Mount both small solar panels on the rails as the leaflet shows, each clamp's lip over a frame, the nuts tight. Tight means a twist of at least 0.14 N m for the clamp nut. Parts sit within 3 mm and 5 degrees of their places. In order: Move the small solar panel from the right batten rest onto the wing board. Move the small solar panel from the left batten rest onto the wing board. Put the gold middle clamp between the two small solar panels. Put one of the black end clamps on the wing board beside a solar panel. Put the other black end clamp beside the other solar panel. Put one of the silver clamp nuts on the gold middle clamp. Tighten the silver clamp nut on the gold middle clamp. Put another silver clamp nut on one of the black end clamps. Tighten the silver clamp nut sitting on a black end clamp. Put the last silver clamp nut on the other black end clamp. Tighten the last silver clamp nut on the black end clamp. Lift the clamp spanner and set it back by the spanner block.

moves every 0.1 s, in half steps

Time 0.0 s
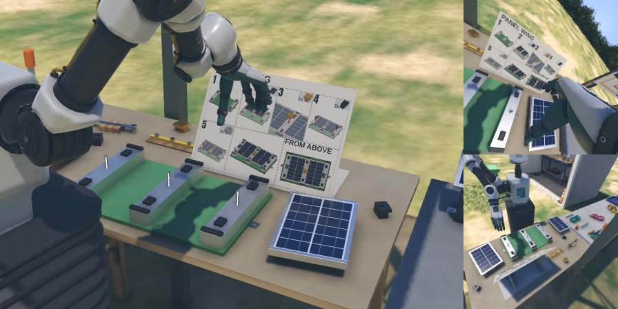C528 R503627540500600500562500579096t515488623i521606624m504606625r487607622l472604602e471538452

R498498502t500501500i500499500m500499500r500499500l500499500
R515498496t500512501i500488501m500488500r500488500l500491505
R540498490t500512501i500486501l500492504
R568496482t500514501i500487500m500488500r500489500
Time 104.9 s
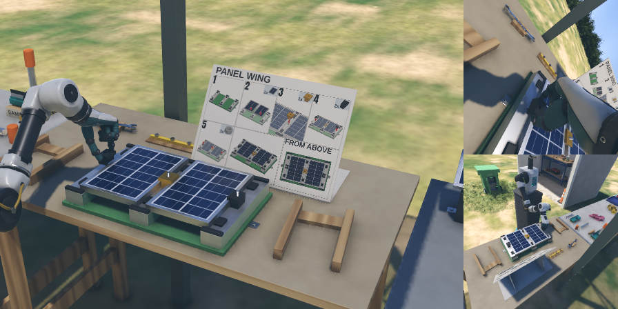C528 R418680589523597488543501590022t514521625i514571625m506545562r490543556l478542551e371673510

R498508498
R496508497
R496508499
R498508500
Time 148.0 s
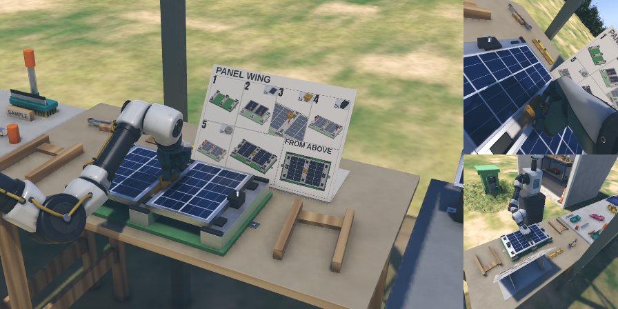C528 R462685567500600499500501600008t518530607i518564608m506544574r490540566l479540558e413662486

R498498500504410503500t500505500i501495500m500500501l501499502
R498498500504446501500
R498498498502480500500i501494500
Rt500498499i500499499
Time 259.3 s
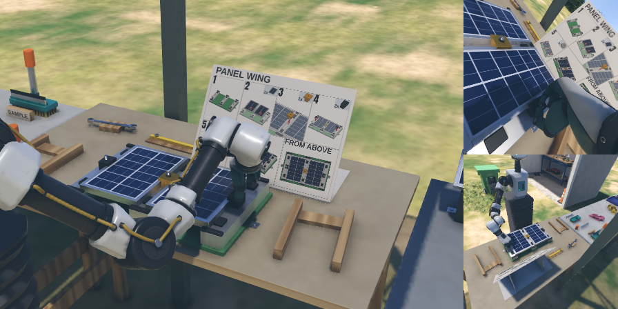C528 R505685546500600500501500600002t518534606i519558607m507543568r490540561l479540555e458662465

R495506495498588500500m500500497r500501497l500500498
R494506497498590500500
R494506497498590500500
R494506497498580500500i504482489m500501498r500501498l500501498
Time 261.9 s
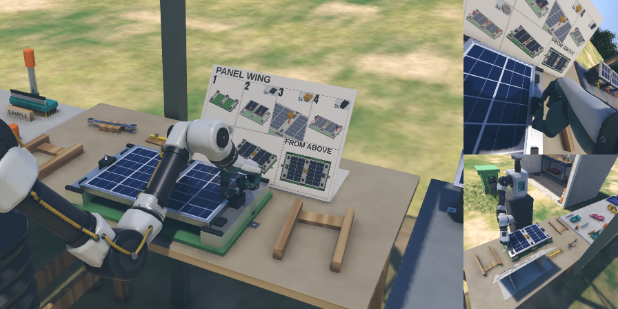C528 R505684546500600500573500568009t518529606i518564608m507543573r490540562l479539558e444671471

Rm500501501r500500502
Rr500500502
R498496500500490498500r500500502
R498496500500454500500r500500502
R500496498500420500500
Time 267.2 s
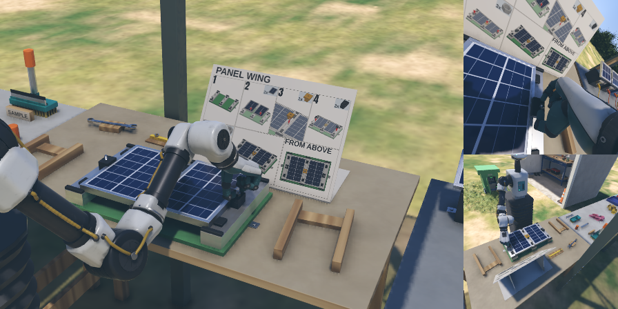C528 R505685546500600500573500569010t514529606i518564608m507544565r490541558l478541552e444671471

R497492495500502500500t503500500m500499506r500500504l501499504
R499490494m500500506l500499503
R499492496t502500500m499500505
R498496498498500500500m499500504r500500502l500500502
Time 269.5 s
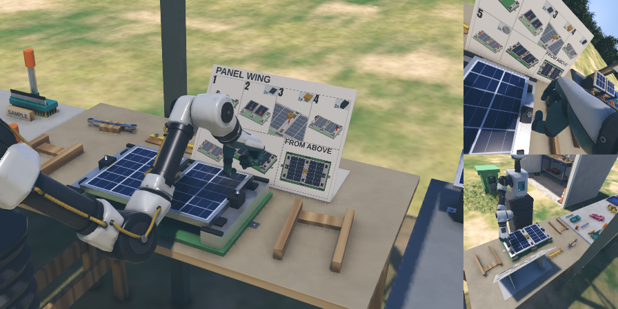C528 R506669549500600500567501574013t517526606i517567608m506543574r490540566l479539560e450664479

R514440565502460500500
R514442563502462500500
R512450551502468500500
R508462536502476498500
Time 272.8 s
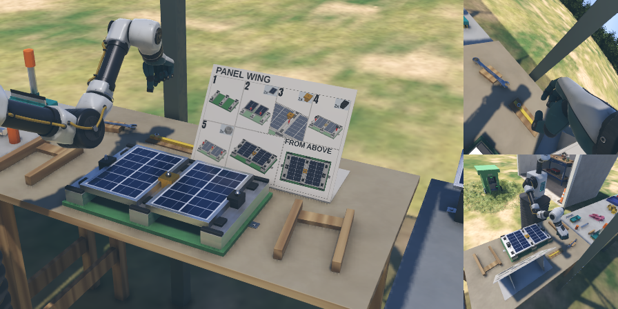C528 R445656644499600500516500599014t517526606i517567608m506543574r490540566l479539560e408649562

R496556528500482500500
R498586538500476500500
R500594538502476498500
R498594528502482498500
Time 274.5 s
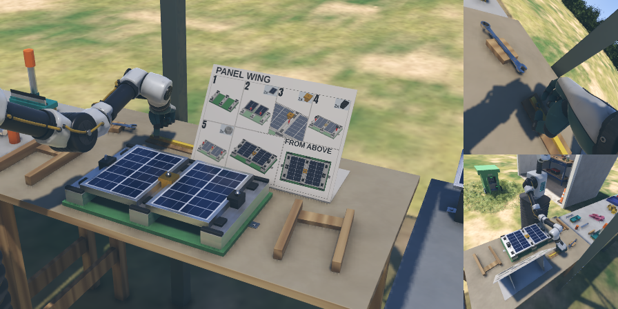C528 R445697653500600500497500600014t517526606i517567608m506543574r490540566l479539560e404652562

R494502501
R496504499
R498506498
R496504497t501505500i501495500
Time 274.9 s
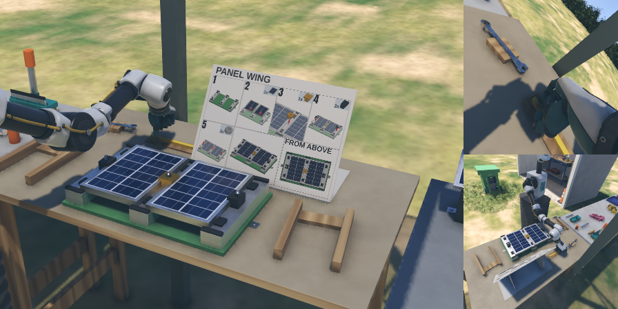C528 R444699654500600500497500600014t517526606i517567608m506543574r490540566l479539560e403652563

R496502497
Ri500495500
R498496498t500502500i500495500
Ri500495500
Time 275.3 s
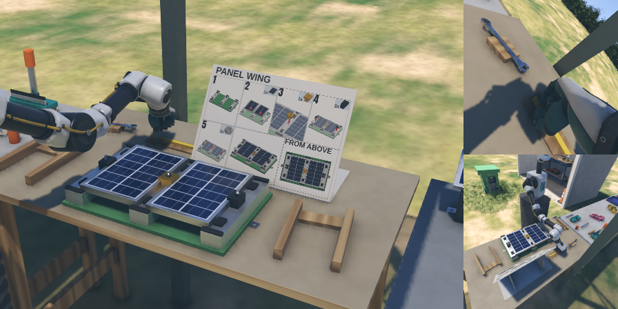C528 R444700654500600500497500600006t518531606i518562608m506543574r490540566l479539560e403652563

Rt500502500i501495500
Rt500503500i501494500
Rt500504500i500499499
Rt500500499i500498498l500500499
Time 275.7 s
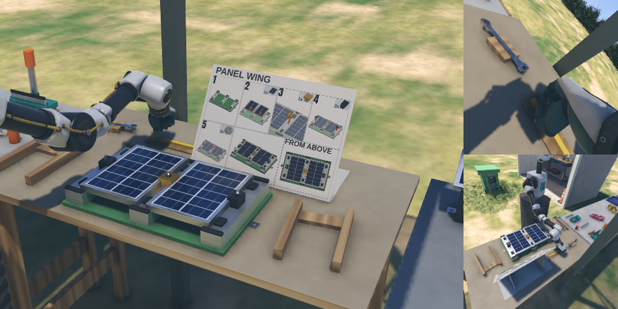C528 R444700654500600500497500600002t518533607i519558609m506543574r490540566l479539560e403652563

Rt500503498i500496497m500500498r500500498l501501498
R496484497t500504497i501494497m500500497r500500497l501500497
R496460497t500502499i500497499m500500497r500500497l501501497
R496432497m500500497r500500497
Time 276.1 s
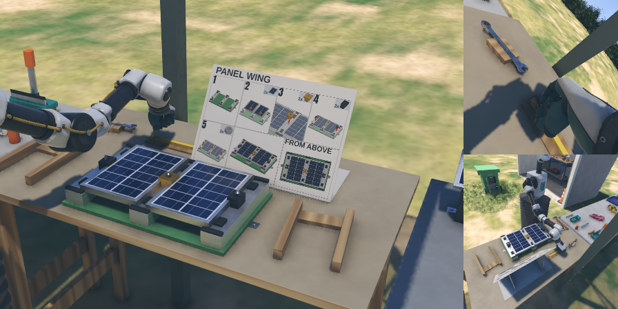C528 R444697654500600500497500600002t518534606i518558608m506543571r490540563l479539557e403652563

R496412497m500500497r500500497l500500498
R498400489500494500500i501496498m500500497l500500498
R502394476500486500500m500501498r500501498l500501498
R505408456498476500500t500502499
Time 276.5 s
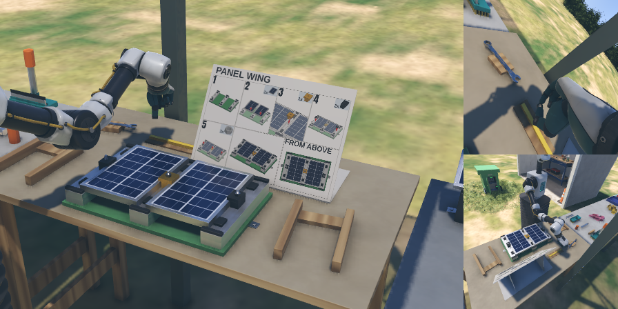C528 R444682652500600500495500600002t518534606i518557608m506543568r490540560l479540555e406650562

R505438440498466500500t500503498m500501499r500501499l500501499
R505470428500460502500i500495498m500500498r500501498l500500499
R508486424500458502500t501504497i501495497m500500497l500501498
R508492424500458502500t500505498i501494497r500501498
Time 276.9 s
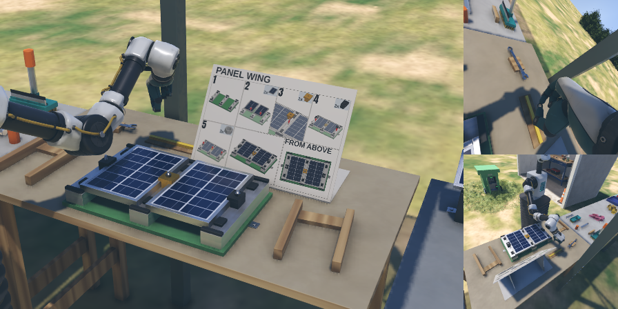C528 R446671639501600500469500595002t518534606i518557608m506544565r490542558l478541553e415651554

R505492428500460502500t500505497i501493496m500501498r499501498l500501498
R504492436500464502500
R504494450500472500500
R501496468500480500500m500500499
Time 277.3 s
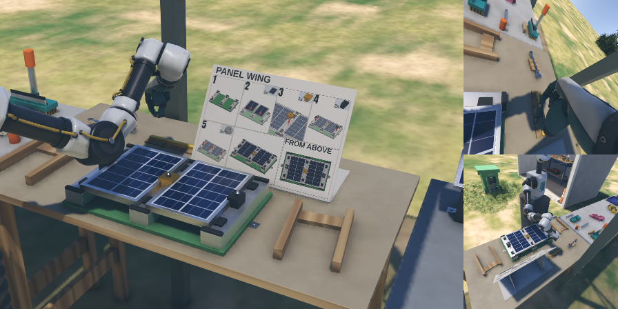C528 R447670628500600500449500586003t518534606i518557608m506545563r490543556l478542551e423651545

R499496484i501494497
Rt500502498i501496498
Ri501497498m500499502r500500501l501499501
Rm500499503r500499502l501499502
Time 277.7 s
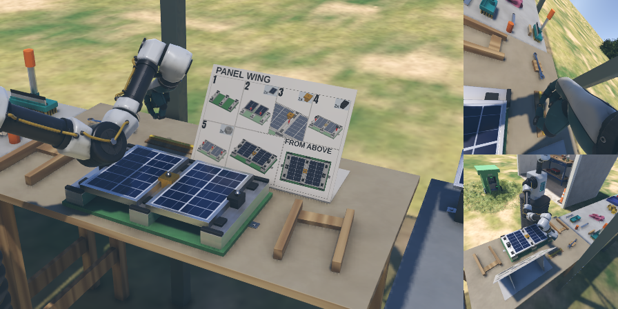C528 R447670625500600500444500583002t518534606i519557608m506545563r490543557l478542551e424650543

Rt500502499
Rm500500502 B498506496
B495516488
B491529479
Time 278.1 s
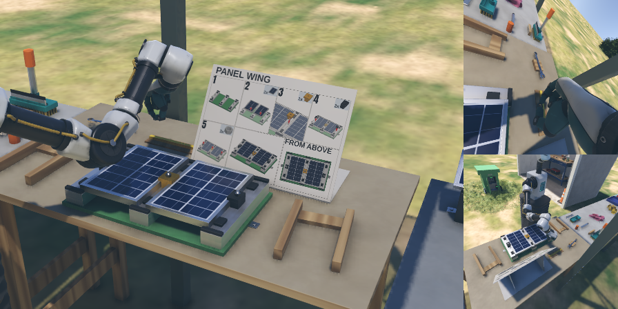C528 R448671623500600500445500584002t518534606i519557608m506544566r490542558l479541553e422650542

B488539472
B485548466
B483553462
B483556459
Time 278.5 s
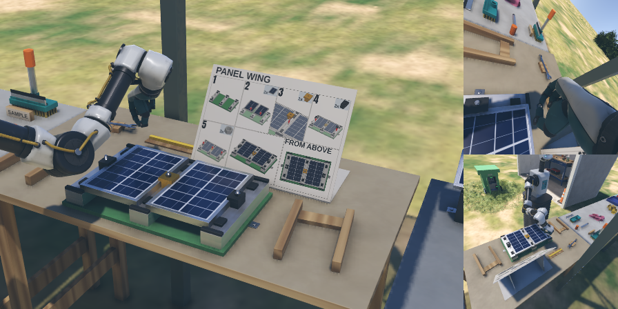C528 R436670609501600500453500588002t518534606i519557608m506544566r490542558l479541553e405651531

B483558458
B484555460
B485550464
B487542469
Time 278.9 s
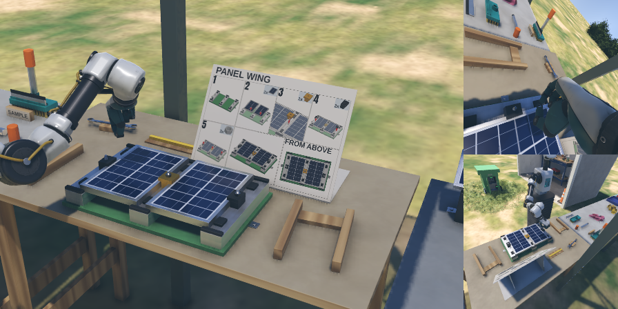C528 R425670596500600500462500593002t518534606i519557608m506544566r490542558l479541553e384650519

B490531477
B493519486
B497508494
hold
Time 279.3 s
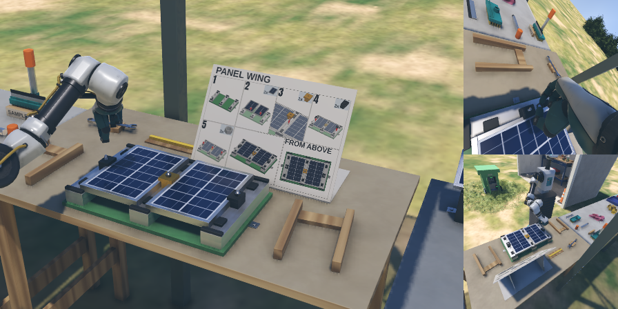C528 R418670588501600500468500595002t518534606i519557608m506544566r490542558l479541553e375650515

hold
hold
hold
hold
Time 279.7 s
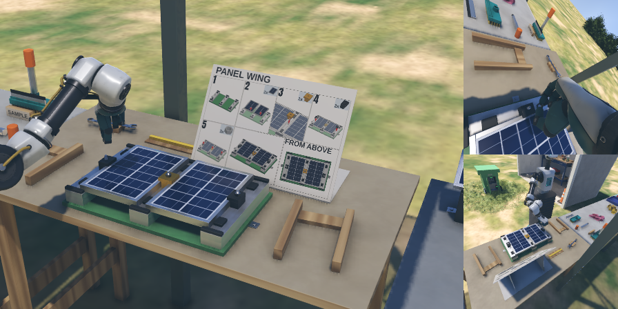C528 R419670588500600500468500595002t518534606i519557608m506544566r490542558l479541553e375650515

hold
hold
hold
hold
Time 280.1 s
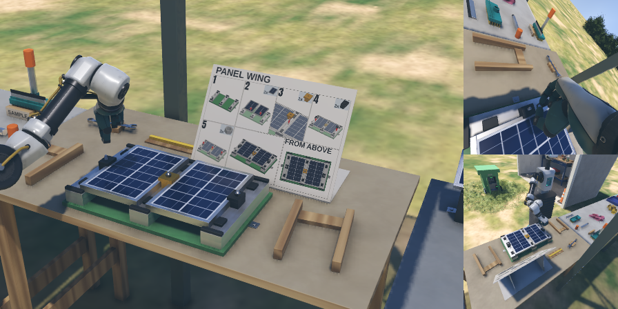C528 R419670588500600500468500595002t518534606i519557608m506544566r490542558l479541553e375650515

hold
R496504501497500506500
R495514503494500513500
R497528508491500519500
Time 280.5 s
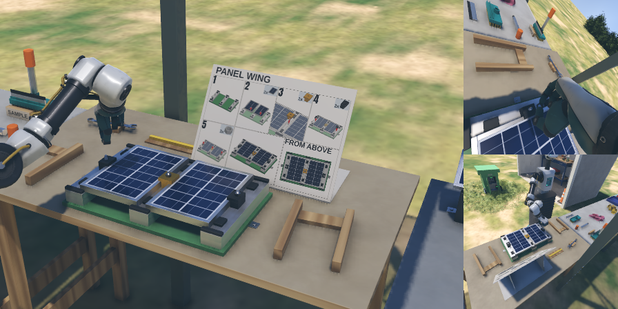C528 R419671588498600499468500595002t518534606i519557608m506544566r490542558l479541553e375650517

R497534508491500519500
R495538505492500513500
R496534501
R496522497
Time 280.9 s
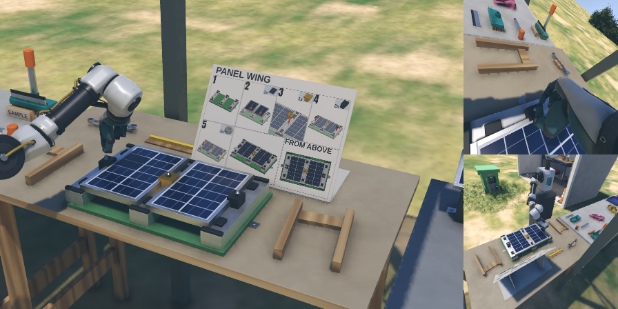C528 R418679589487599493468502595002t518534606i519557608m506544566r490542558l479541553e374648523

hold
R496498497
hold
hold
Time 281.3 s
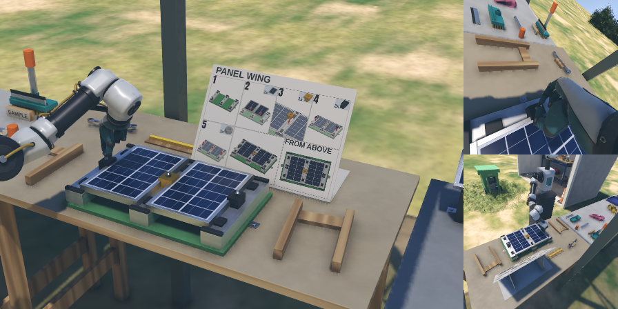C528 R418681589487599493468502595002t518534606i519557608m506544566r490542558l479541553e373649522

R496494499506500491500
R496494497509500483500
R497496495511500482500
R497496495509500483500
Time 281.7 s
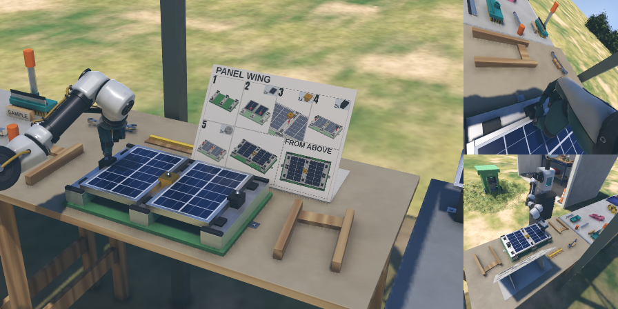C528 R418681589497600499468500595002t518534606i519557608m506544566r490542558l479541553e373652518

hold
R496496499503500496500
hold
hold
hold
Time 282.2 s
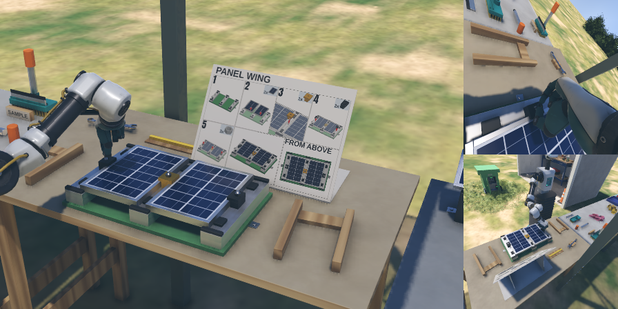C528 R418681589500600500468499595002t518534606i519557608m506544566r490542558l479541553e373654515

R498496500497500506500
R500496500494500513500
R500496502491500519500
R498496502491500519500
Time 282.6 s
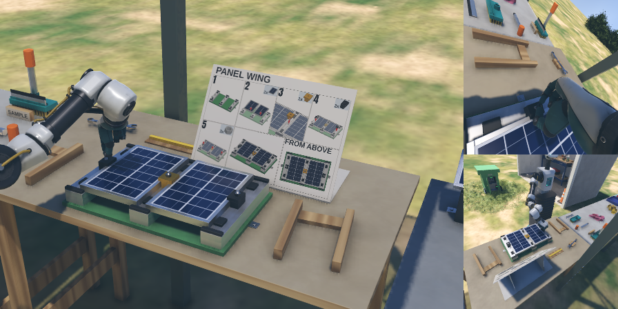C528 R419681589494600498468500595002t518534606i519557608m506544566r490542558l479541553e373651519

R496496501491500517500
R496496499494500513500
hold
hold
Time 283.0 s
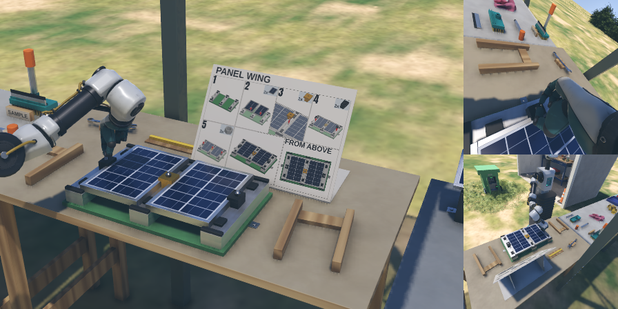C528 R418681589483598493468502595002t518534606i519557608m506544566r490542558l479541553e374647524

hold
hold
hold
R498496500503500494500
R496494499506498487500
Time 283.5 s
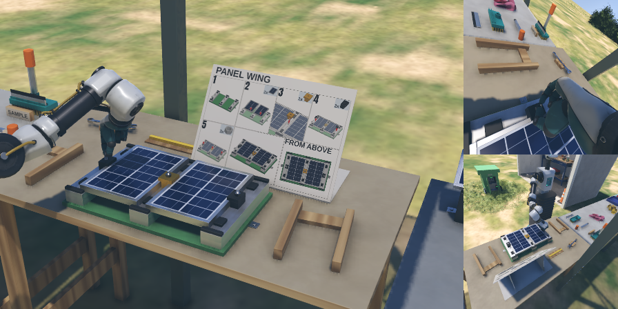C528 R418681589485599494468501595002t518534606i519557608m506544566r490542558l479541553e374647523

R496494497507498481500
R494494497509500479500
R496496497509500483500
R496496499506500487500
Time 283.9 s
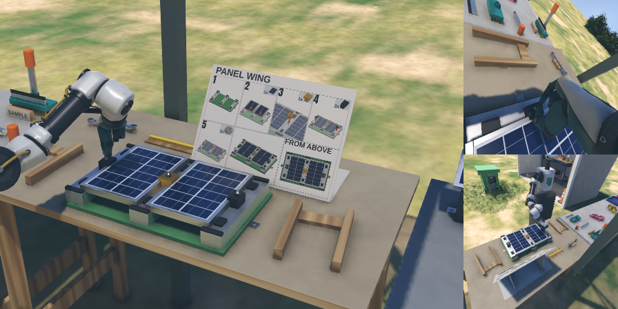C528 R418681589498600499467500594002t518534606i519557608m506544566r490542558l479541553e373652517

hold
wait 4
R496496497
hold
R496500497
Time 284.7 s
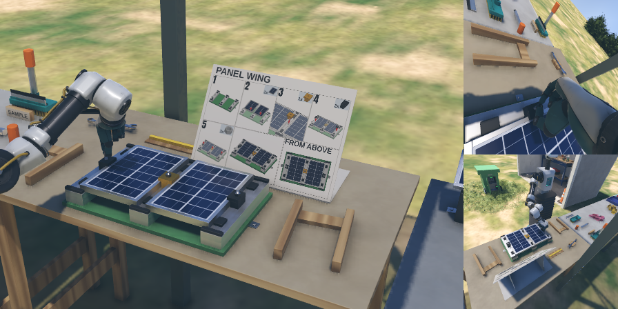C528 R418681589499600500467500595002t518534606i519557608m506544566r490542558l479541553e372653516

R496504497
R496508497
R496508497
R496508499
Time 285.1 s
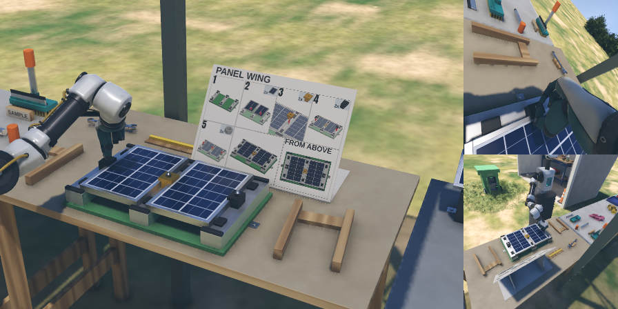C528 R418683589499600500467500595002t518534606i519557608m506544566r490542558l479541553e372654516

R496506499
R496504499
Rt500503498i500495498r500500501l500500501
Rt500504498m500500499r500501500l501500500
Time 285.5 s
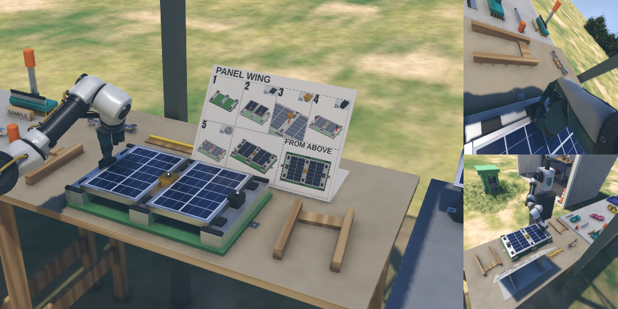C528 R418683589500600500467500595002t518534606i519558608m506544566r490542559l478541553e372654516

R498496500i501494497m500500498r500501499l500500499
Rr500501498
Rm500501498r500501498l500501498
Rt500505498
hold
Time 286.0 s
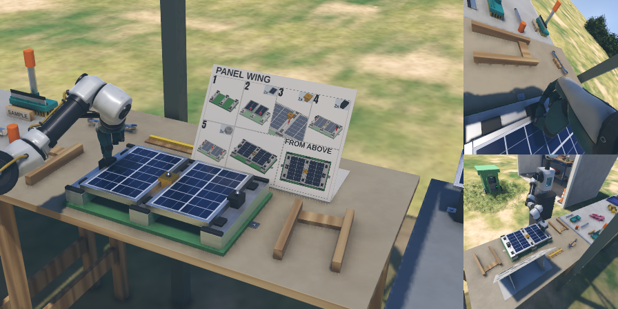C528 R418683589499600500467500595003t518534606i519557608m506545564r490543557l478542551e372654516

hold
R498498498500544500500t500503498i501495498
R498498498500586500500m500499501r500499501l500499501
R497498495500612500500t500504498i501494498
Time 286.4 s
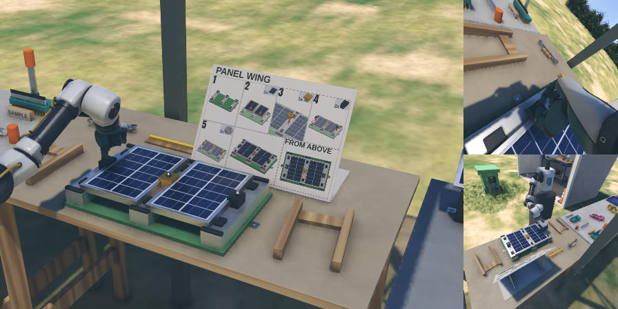C528 R419683589499600500502500600002t518534606i519557608m506545564r490542557l478541552e370658511

R496498497500614500500t500505498i501493497
R496498497500620500500m500501499r500501499l501500499
R496498497498622500500t500506497i501492496
R496498497498624498500t500507496l500501499
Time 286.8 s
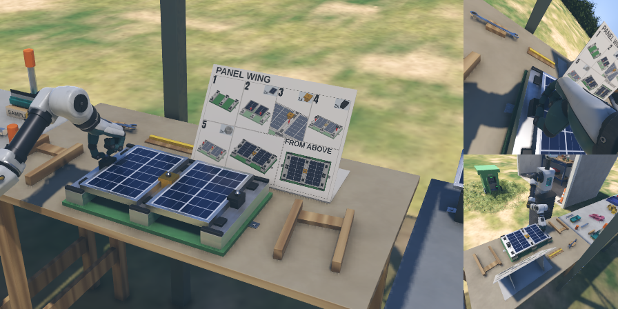C528 R419683589498600500573501568003t518534607i519557608m506545563r490543557l479541551e359669513

R494498497498624498500
R494498497498624498500r500500499
R494498499498622500500t501506497
R494498499498592500500t501503499i501496499
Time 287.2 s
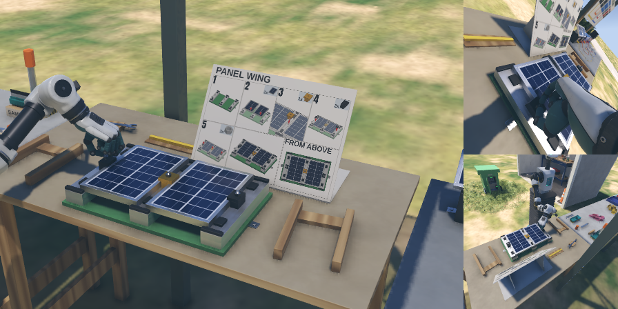C528 R418683588499600501600501492003t517534607i518557609m506545563r490543556l478542551e347669531

R496498499498546500500t500499500i500501500r500500501
R496498499498514500500t500497500i500503500
R496498499498502500500t500495500i499505500
R496496499500468500500i499505500
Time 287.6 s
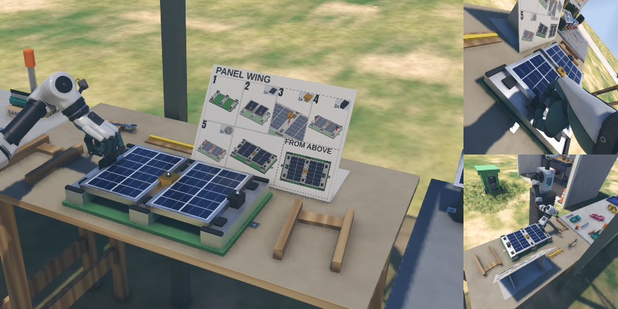C528 R418683588499600500598501482008t517530606i518561609m506545563r490543557l478542551e346666536

R498496500500422500500t500499500i499504499m500499505r500499502l500499501
R501496496500388500500m500500506r500497504l501497503
R500496498502378500500m500500506r500499503l501498506
R498496498502378500500m500500505r500498504l501498505
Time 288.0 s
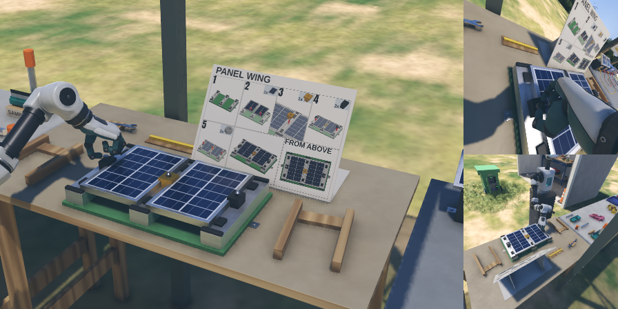C528 R419684588499600499586501551010t517530606i518564608m506545570r490541560l479539555e351671522

R496496501502380500500m500499504r500498503l500500502
R496496501502380500500m500499504r500498503l500500502
R496496501504380503500m500500502r500500502
R498496500504384503500m500500501
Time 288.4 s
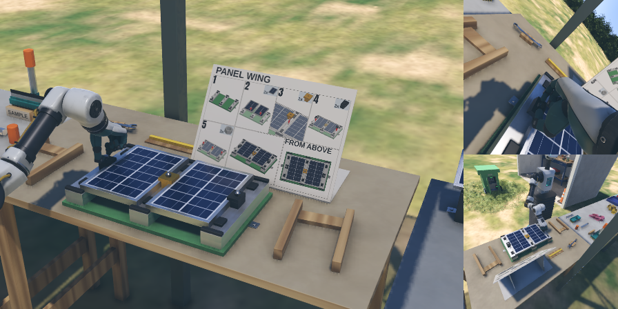C528 R418684588500600498532501595009t517530606i518564608m506544574r490539564l478539558e365665509

R498496500504388503500m500500501r500501501l500500502
R498496502504404503500t500505500i500495500r500501502
R496496501504440501500
R496498499i501495500l501500500
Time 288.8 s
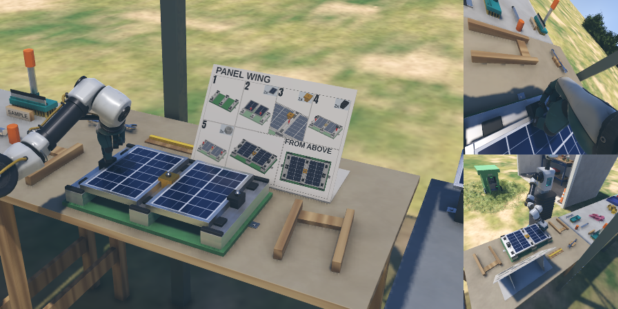C528 R418684589499600500470500595004t517533606i518561608m506543574r490540566l478539560e372655514

Rt500501500i501495500
R498498498500500500500t500497500i500499500
Rt500499499i500497498m500500499r500500499
R498498500500512500500t501503498i501495497m500500497r500500497l500500498
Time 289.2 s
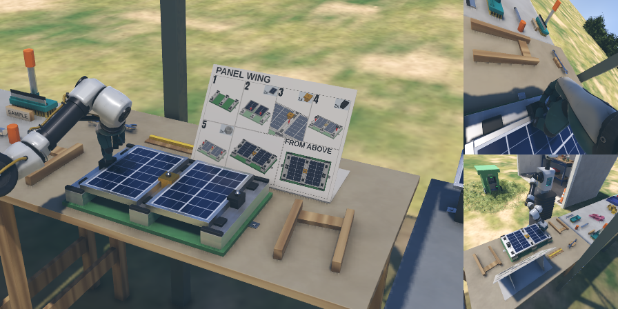C528 R418685589500600500468499595004t517533606i518559608m506544574r490540566l479539559e372655515

R496498497500548500500t501506497i501493496l500500497
R497496495498584500500t501503499i501496498m500500497r500500497
R497496495500604500500t501504498i501495498m500500497r500500497l501501497
R496496497500612498500i501494498m500500497
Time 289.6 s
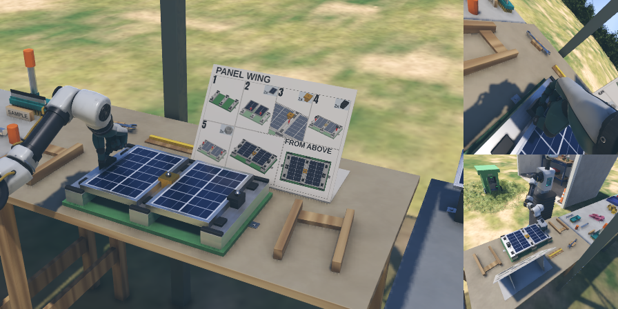C528 R418685588499600500523500597001t518535605i519558608m506544570r491540561l479540555e368662508

R494496497500614498500t500505498i501493497m500500497r500500497l501501498
R494496499500616498500m500500497r499500497l500500498
R494496499500618500500m500500497l500500498
R494496499498620500500t501504498i501493496m500500497r500501497l500500498
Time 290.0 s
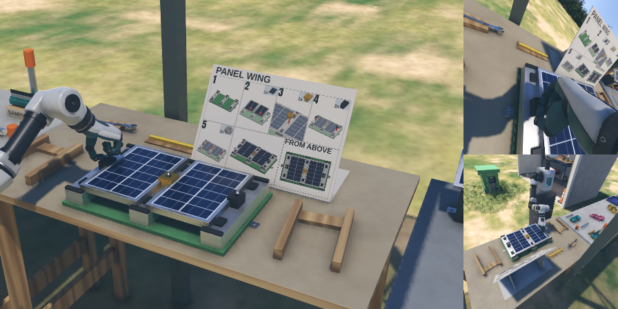C528 R418685588499600501585500552001t517535605i518558608m506544566r490540558l479540553e355671516

R494496499498622500500m500500497r500501498l500501498
R494496501496624497500i501493497m500501498
R494494501496596497500t500502499i500497499m500501500l500501500
R494494501498550498500t499500500i500501500m500500502r500499501l500499501
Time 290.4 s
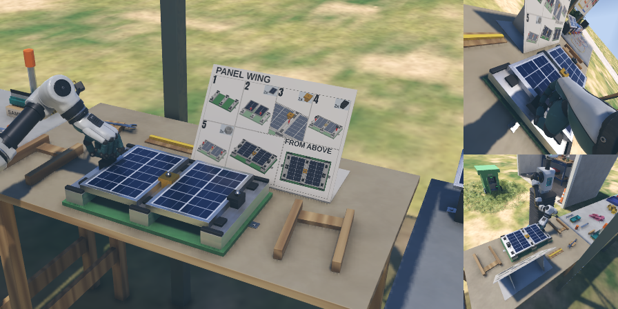C528 R418685588500600501599500483002t517535605i518558608m506545564r490541557l478541552e345668534

R496496499500516500500t500498500i500502500l500499501
Rt500495500i500504499
R498496500498472500500
R498496500498428500500t500498500
